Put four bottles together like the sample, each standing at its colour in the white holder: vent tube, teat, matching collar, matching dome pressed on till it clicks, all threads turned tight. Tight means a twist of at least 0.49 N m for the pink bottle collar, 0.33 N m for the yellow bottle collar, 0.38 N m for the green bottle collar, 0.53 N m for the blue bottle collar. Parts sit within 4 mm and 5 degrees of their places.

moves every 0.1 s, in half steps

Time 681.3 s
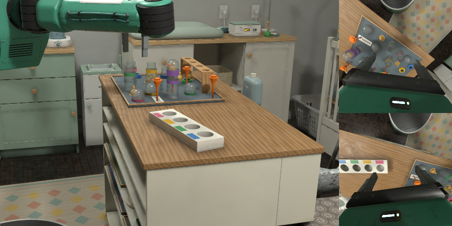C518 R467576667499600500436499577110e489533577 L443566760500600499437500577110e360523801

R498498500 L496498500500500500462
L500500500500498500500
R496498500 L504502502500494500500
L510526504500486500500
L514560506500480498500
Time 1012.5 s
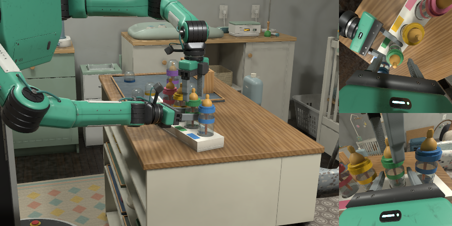C518 R519616619588514546546500411064e407586530 L518603619500600499559501581072e489534707

R438466472e470472448 L476440558500488500500
R432464468 L468448586500482500500
R432462468 L462462600500480500500
R434462468 L462474606500478500500
R440464470 L460484606500478500500
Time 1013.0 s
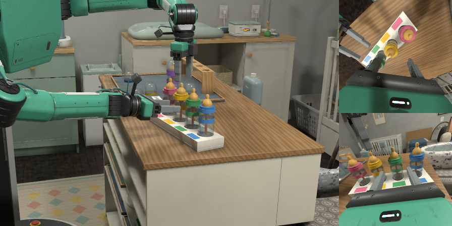C518 R504608611588514546546500411064e398578516 L510593640501600499547500588072e486526730

R452472476 L458492606502478500500e470492598
R466482484 L460498608502478502500e464494598
R482490492 L460502608500478502500
L460506610500478500500
L460510610502478500500
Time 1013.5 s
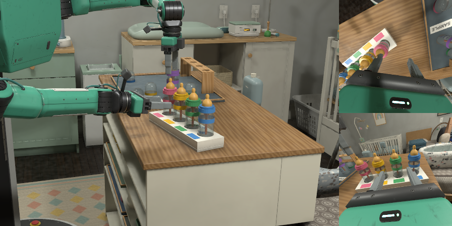C518 R497604607588514546547500411064e392575510 L499593671501600499527501596072e475526758

L460512606502478502500
L460516604500478500500
L458516604500478500500
L458518606502478500500
L460518606502480500500
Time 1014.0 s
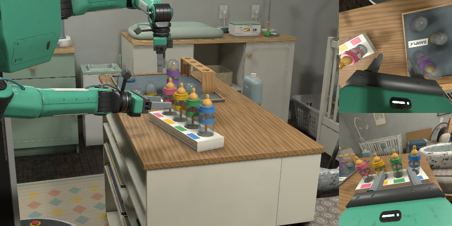C518 R497604607588514546547500412064e392575510 L490597695500600500509500600072e455531782

L460520604500480500500
L458518604500478502500
L458518604502478502500
L458518606502478500500
L460518604502480500500
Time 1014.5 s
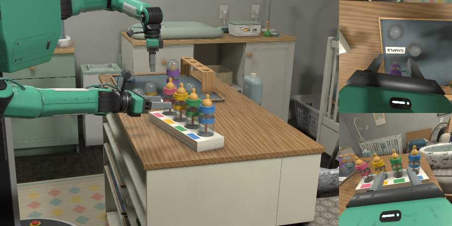C518 R497604608588514546547500412064e392575510 L480602723500600499490501599072e427535799

L458518604500480500500e384516538
L458518604500478500500e386518528
L458518604502478500500e388516522
L458516604502478500500e392512514
L458518604500478502500
